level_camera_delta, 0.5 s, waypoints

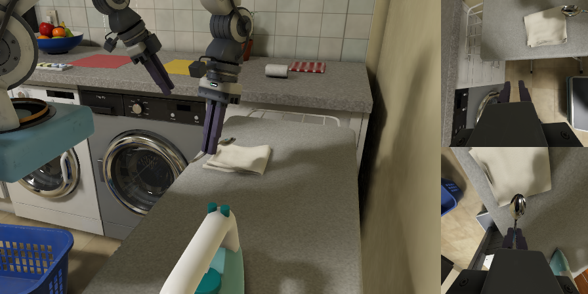R -23 314 668, -18 96 -21, 75 0 -66, 6. L -135 252 894, 44 88 17, -19 27 -94, 18. Camera 1272, 0 42 91, 100 0 0

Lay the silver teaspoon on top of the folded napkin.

R553518584501529500499 L500500500500500500500
